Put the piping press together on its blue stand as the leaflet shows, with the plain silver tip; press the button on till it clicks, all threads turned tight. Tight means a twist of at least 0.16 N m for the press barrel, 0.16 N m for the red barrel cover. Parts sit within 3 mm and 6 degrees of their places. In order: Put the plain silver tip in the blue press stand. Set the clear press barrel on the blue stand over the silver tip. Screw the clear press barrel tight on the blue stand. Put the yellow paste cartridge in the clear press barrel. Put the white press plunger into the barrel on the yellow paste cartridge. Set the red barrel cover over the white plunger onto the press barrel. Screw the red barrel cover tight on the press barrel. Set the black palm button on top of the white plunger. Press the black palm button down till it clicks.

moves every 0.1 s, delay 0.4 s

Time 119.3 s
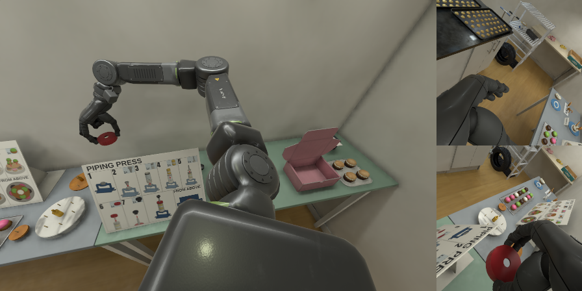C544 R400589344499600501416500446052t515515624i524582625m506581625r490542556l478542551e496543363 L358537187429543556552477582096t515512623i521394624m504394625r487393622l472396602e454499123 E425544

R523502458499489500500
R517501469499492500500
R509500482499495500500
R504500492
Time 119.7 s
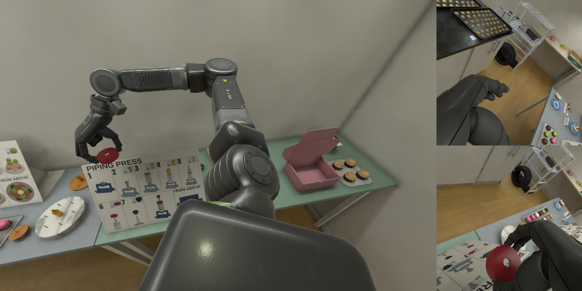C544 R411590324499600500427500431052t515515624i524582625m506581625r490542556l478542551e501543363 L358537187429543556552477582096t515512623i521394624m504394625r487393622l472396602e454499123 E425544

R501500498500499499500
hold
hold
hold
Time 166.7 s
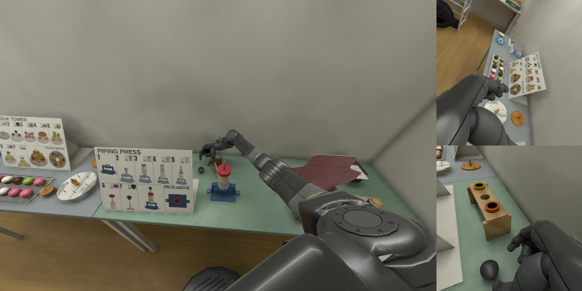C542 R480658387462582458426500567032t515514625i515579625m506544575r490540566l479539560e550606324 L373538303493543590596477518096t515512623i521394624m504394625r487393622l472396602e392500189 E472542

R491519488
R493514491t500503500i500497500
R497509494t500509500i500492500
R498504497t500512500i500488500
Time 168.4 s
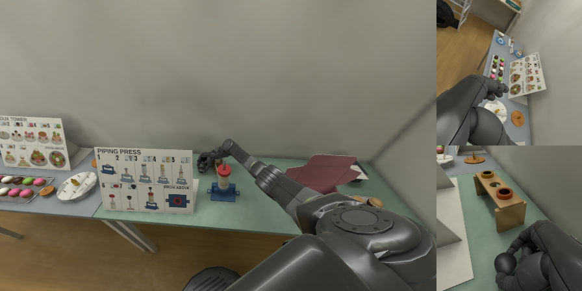C542 R475668381461582457426500567016t516525624i514569625m506544567r490540560l479540554e546610320 L373538303493543590596477518096t515512623i521394624m504394625r487393622l472396602e392500189 E472542

R515453487
R520448482m500501499r500501499l500501499
R522446480500501500500
R522446478500503500500
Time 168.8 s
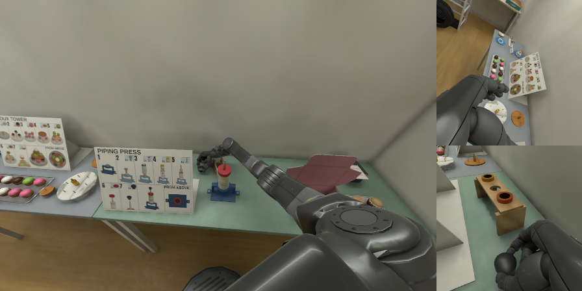C542 R476663381461582458426500567016t516525624i514569625m506544564r490541557l478541552e552611320 L373538303493543590596477518096t515512623i521394624m504394625r487393622l472396602e392500188 E472542

R521446477499506500500e545486493
R520448476499508500500
R521448474499511501500
R521449472500514501500
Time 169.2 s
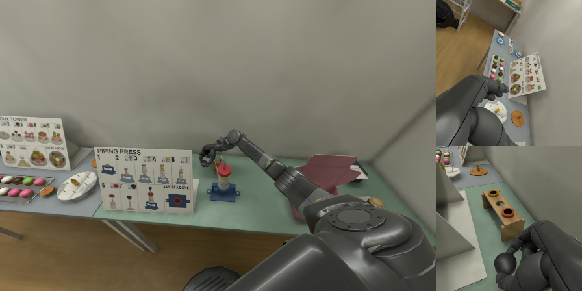C542 R483644375461582459427500568016t516525624i514569625m506545563r490542556l478542551e569609317 L373538303493543590596477518096t515512623i521394624m504394625r487393622l472396602e392500189 E472542

R522451470500514500500
R524452469499511500500
R526458468499507500500
R529465468
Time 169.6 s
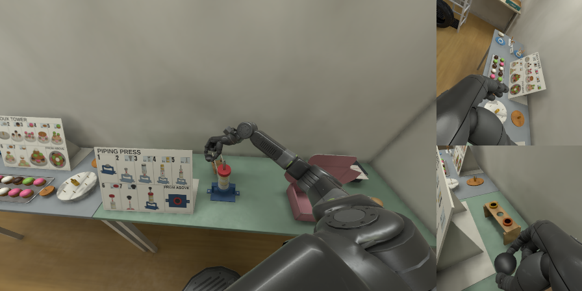C542 R491624366456582464436500577016t516525624i514569625m506545563r490542556l478542551e587602313 L373538303493543590596477518096t515512623i521394624m504394625r487393622l472396602e392500189 E472542

R525478472
R517494481t501529490r499501499
R508504491
hold
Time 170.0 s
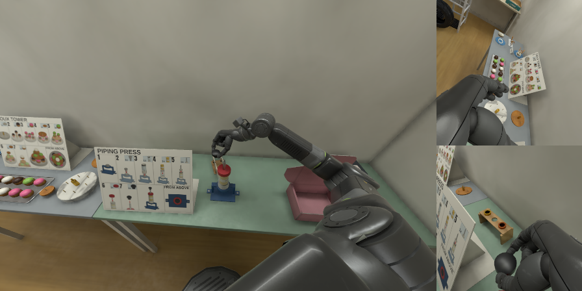C542 R500607354451582470448500585016t516525624i514569625m506545563r490542556l478542551e602591307 L373538303493543590596477518096t515512623i521394624m504394625r487393622l472396602e391500189 E472542

R500501500
hold
hold
hold
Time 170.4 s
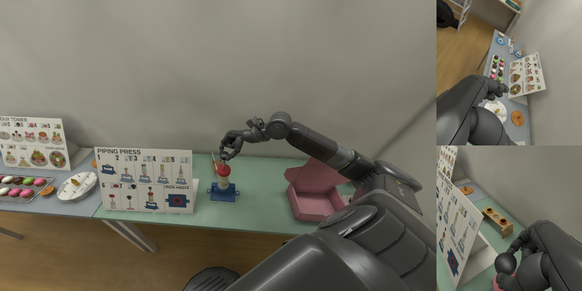C542 R506605348451582470447500585016t514525624i514569625m506545563r490543556l478542551e608586303 L373538303493543590596477518096t515512623i521394624m504394625r487393622l472396602e391500189 E472542

R499502500
R499504501
R499506501
R499506500
R499506500
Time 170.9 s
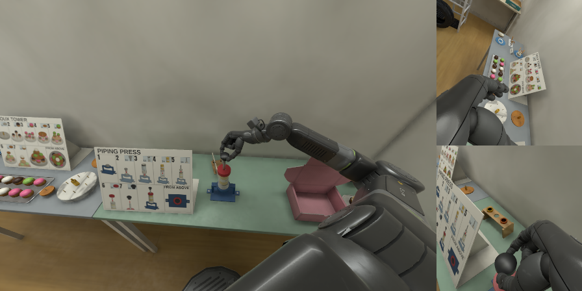C542 R506605348451582470447500585016t514525624i514569625m506545563r489543556l478542551e608586303 L373538303493543590596477518096t515512623i521394624m504394625r487393622l472396602e391500189 E472542

R499505500
R500506500
R500506499
R500506500
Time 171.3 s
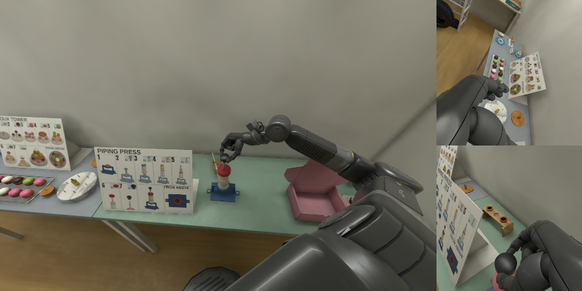C542 R506608348451582470447500585016t514525624i515569625m506545563r489543556l478542551e608587303 L373538303493543590596477518096t515512623i521394624m504394625r487393622l472396602e391500189 E472542

R500508500
R500510500
R500500501500500500500
R499499500
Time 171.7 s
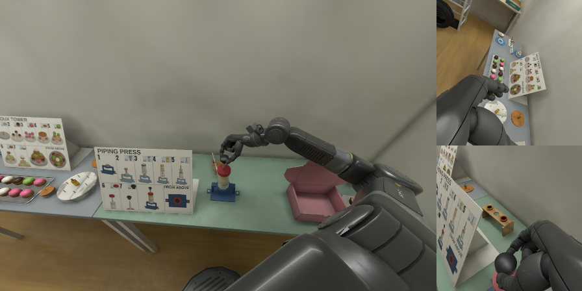C542 R506609348451582470447499585016t515525624i515569625m506545563r489543556l478542551e608588302 L373538303493543590596477518096t515512623i521394624m504394625r487393622l472396602e391500189 E472542

R499500500
hold
hold
hold
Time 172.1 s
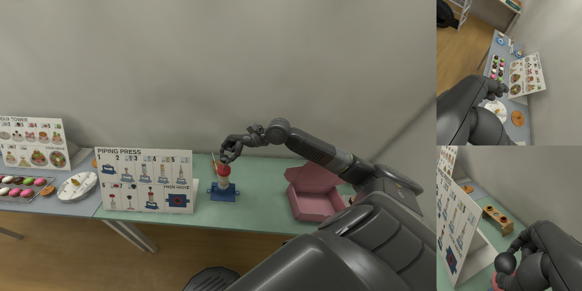C542 R506609348451582470447499585016t515525624i515569625m506545563r489543556l478542551e608587302 L373538303493543590596477518096t515512623i521394624m504394625r487393622l472396602e391500189 E472542

Rt501526491i505473491
R499501500499500499500t500512497i502487497
Rt500499500i499500500
Rt500499500i498501500
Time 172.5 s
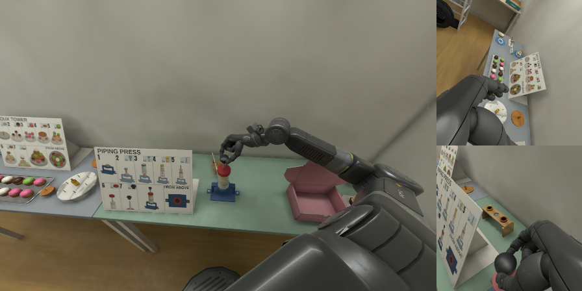C542 R506609348451582470447499585016t515525624i515569625m506545563r489543556l478542551e608587302 L373538303493543590596477518096t515512623i521394624m504394625r487393622l472396602e391500189 E472542

Rt500499500i499502500
Rt500499500i500502500
Rt500497500i500503500
Rt500492500i501506500m500499505r500498504l501498504
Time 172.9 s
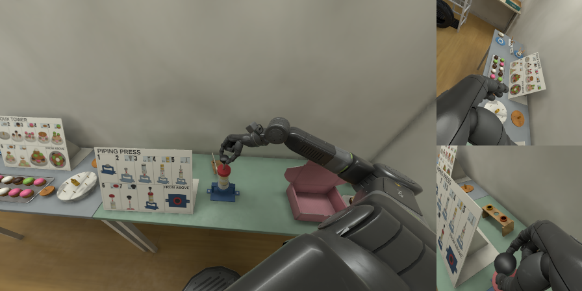C542 R506609348451582470447500585019t515523624i514571625m506545563r489543556l478542551e608588302 L373538303493543590596477518096t515512623i521394624m504394625r487393622l472396602e391500189 E472542

Rt500494500m500498507r500499504l500499503
Ri501502500m500498507r500498507l501498506
Rm500500506l500499503
R500495499502500500500m500501504r500500504l500500503
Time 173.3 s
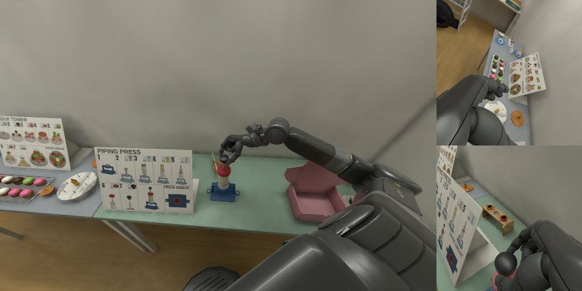C542 R506609348451582470447500585024t515520624i514575625m506544564r490542557l478541551e608588302 L373538303493543590596477518096t515512623i521394624m504394625r487393622l472396602e391500189 E472542

R499489499505499499500m500501503r500500502l500500502
R497483499509498498500r500500502
R495480499514496497500
R493482499518495497500r500500502l501500501
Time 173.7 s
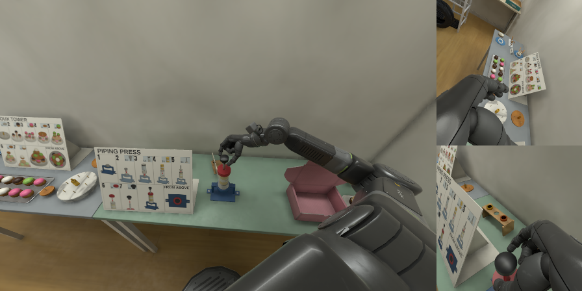C542 R506609348451582470447500585029t515516624i515577625m506543573r490540563l478540557e608587302 L373538303493543590596477518096t515512623i521394624m504394625r487393622l472396602e391500189 E472542

R491485499520495496500
R489489498520495496500
R489491498520495497500
R489493498521495497500
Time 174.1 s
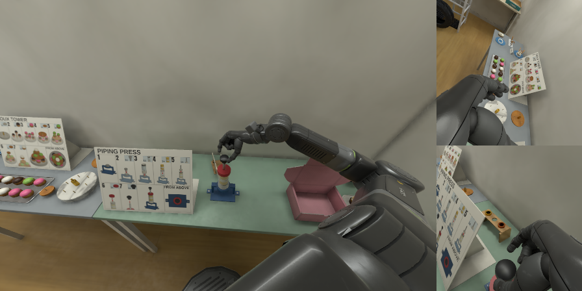C542 R504603348455588482443487582029t515516624i515577625m506543574r490540565l478540559e608585303 L373538303493543590596477518096t515512623i521394624m504394625r487393622l472396602e391500189 E472542

R489493499521495497500
R489493499520495496500
R490493499519495496500
R492495499516496497500
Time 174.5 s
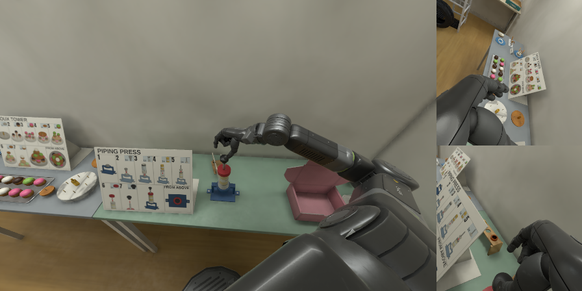C542 R501599349460591504437469572029t515516624i515577625m506543574r490540566l479540559e607587305 L373538303493543590596477518096t515512623i521394624m504394625r487393622l472396602e392500189 E472542

R494496499511497498500
R497498500506498499500
R499499500
hold
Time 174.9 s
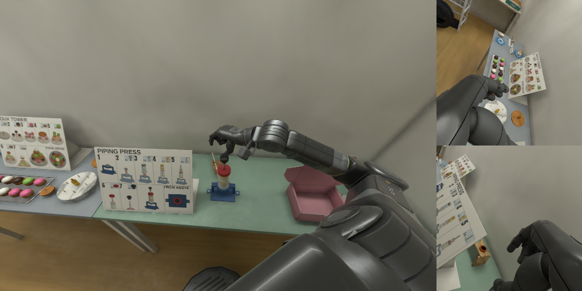C542 R497597349463590524431456558029t515516624i515577625m506543574r490540566l479540559e604590306 L373538303493543590596477518096t515512623i521394624m504394625r487393622l472396602e392500189 E472542

hold
hold
Rt501501500i500502501
Rt520507501i500515500m499500510r500500502l500499501
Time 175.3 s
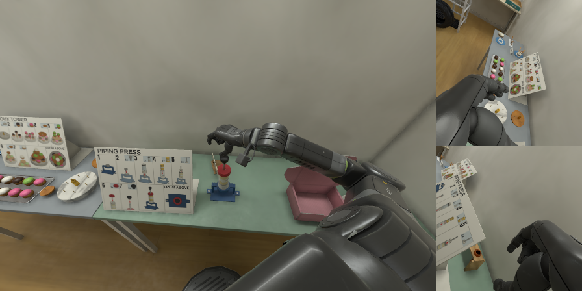C542 R497597349464589529430454554029t515516624i515577625m506543574r490540566l479540559e604590306 L373538303493543590596477518096t515512623i521394624m504394625r487393622l472396602e392500189 E472542

Rt544531491i503537493m498517538r500502524l500498508
Rt551553475i506550482m497564549r496536551l495512534
Rt531566459i509546475m499598523r493589538l485552542
Rt495562457i508526483m500590488r493595508l481577520
Rt485538472i505510492r497566480l485566493
Rt488515490i503506494l493535482
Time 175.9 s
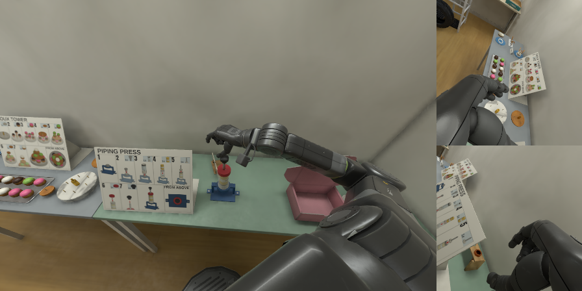C542 R497597349464589529430454554028t549533622i517604622m505550602r490539582l479538565e604590306 L373538303493543590596477518096t515512623i521394624m504394625r487393622l472396602e391500189 E472542

Rt493503500m500505495r500509491l500512490
R499502500t496501500l501506495
R499508500r500502498
R499519499
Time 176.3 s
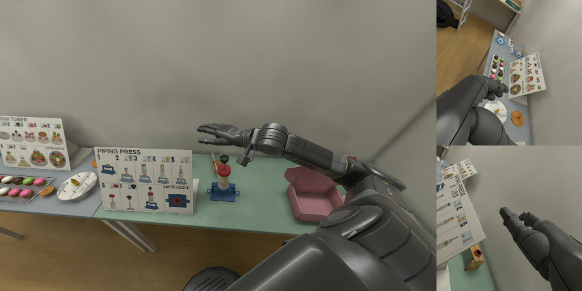C542 R497597349464589529430454554028t560602575i526639602m504650605r482639603l460614593e604590306 L373538303493543590596477518096t515512623i521394624m504394625r487393622l472396602e392500189 E472542

R500535499l500501499
R500548499500500501500l500501498
R500552499
R500546499
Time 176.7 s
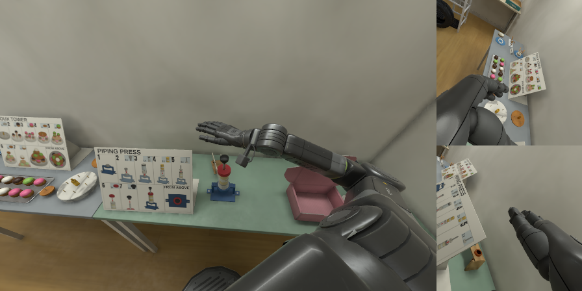C542 R496598349464589529430454554030t555604574i527643597m504654602r482645597l460623585e604592304 L373538303493543590596477518096t515512623i521394624m504394625r487393622l472396602e392500189 E472542

R500533499l500501499
R500523500
R499516500
R500515500l499501498
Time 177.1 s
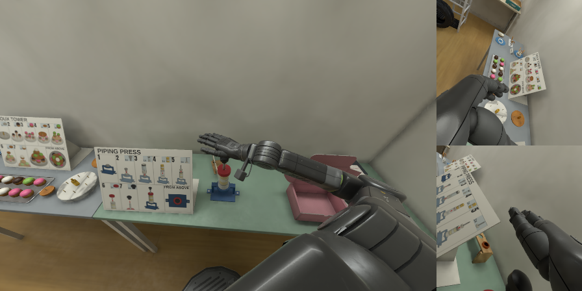C542 R496616349463588528430453554030t555604574i527643597m504654602r482645597l460622586e605600297 L373538303493543590596477518096t515512623i521394624m504394625r487393622l472396602e391500189 E472542

R500515500
R500517500
R500520500l500501499
R501522500
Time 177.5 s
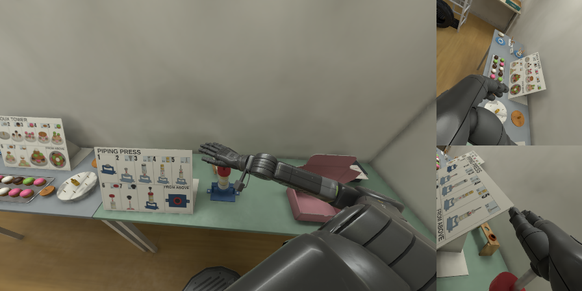C542 R496625349463588529430453554030t555604574i527643597m504654602r482645597l460624585e604603293 L373538303493543590596477518096t515512623i521394624m504394625r487393622l472396602e391500189 E472542

R501522500
Rl500502498
hold
hold
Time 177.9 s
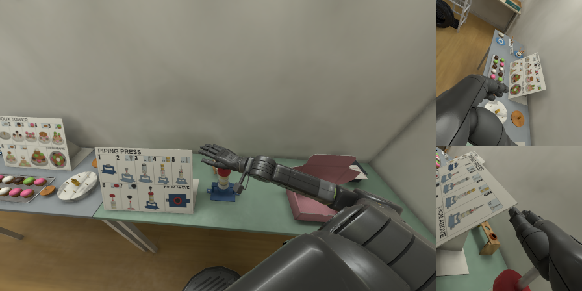C541 R496626350463588530430452553030t555604574i527643597m504654602r482645597l460622586e604604294 L373538303493542590596477518096t515512623i521394624m504394625r487393622l472396602e391500190 E472542

R500514500
R501504500
R504485501
R509468503
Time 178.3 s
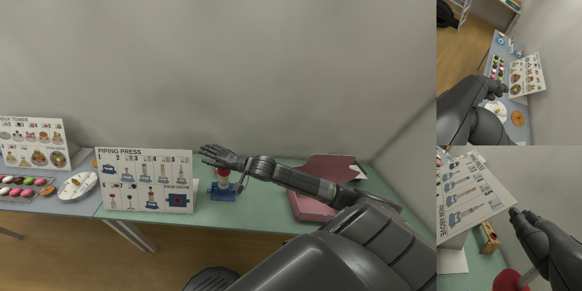C541 R496626350464588530429453553030t555604574i527643597m504654602r482645597l460624585e604603295 L373538303493543590596477518096t515512623i521394624m504394625r487393622l472396602e391500190 E472542

R520465504
R531477504
R538488504e531453484
R538492505e525464478
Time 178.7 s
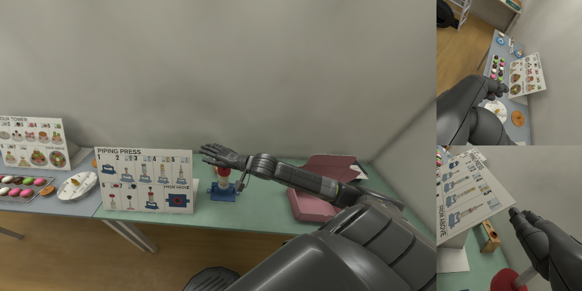C542 R498621349464589528430454554030t555604574i527643597m504654602r482645597l460624585e606599295 L373538303493543590596477518096t515512623i521394624m504394625r487393622l472396602e392500189 E472542

R537496505e520479472
R537497506e515489470
R543497507e513497464
R550496509e509509458
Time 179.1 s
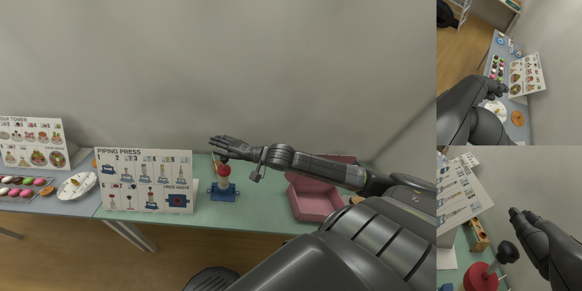C542 R511614351463588529430453554030t555604574i527643597m504654602r482645597l460624585e617582291 L373538303493543590596477518096t515512623i521394624m504394625r487393622l472396602e391500189 E472542

R547495508e504517461
R536496505e500518471
R519498502
R508499502
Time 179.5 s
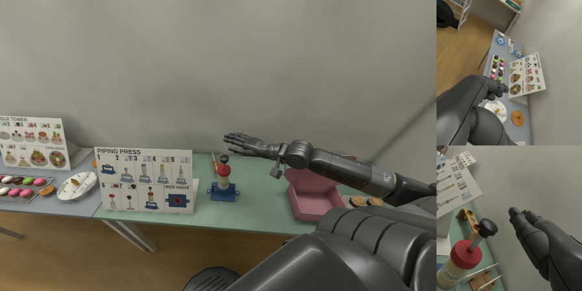C542 R527613353463588529431453555030t555604574i527643597m504654602r482645597l460624585e622581277 L373538303493543590596477518096t515512623i521394624m504394625r487393622l472396602e391500189 E472542

hold
hold
hold
hold
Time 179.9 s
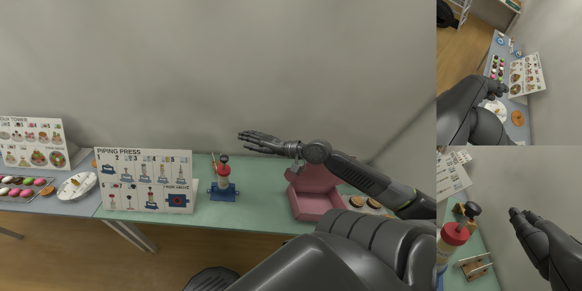C542 R537612355462588529431453554030t555604574i527643597m504654602r482645597l460624585e622585270 L373538303493543590596477518096t515512623i521394624m504394625r487393622l472396602e391500189 E472542

hold
R498501501
hold
hold
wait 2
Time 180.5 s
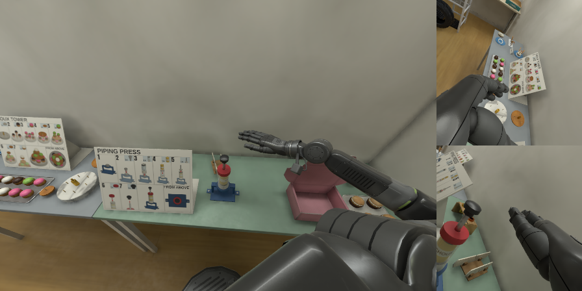C542 R537612355463588529430453554030t555604574i527643597m504654602r482645597l460624585e622585270 L373538303493543590596477518096t515512623i521394624m504394625r487393622l472396602e391500189 E472542

hold
hold
hold
hold
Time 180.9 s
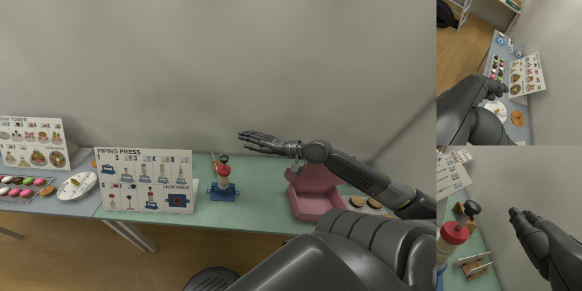C542 R537612355463588529430453554030t555604574i527643597m504654602r482645597l460624585e622585270 L373538303493543590596477518096t515512623i521394624m504394625r487393622l472396602e391500189 E472542

hold
hold
hold
hold
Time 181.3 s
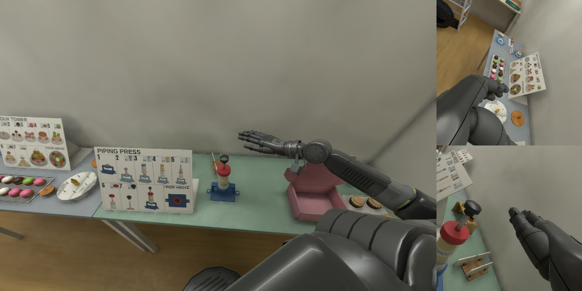C542 R537612355463588529430453554030t555604574i527643597m504654602r482645597l460624585e622585270 L373538303493543590596477518096t515512623i521394624m504394625r487393622l472396602e391500189 E472542

done
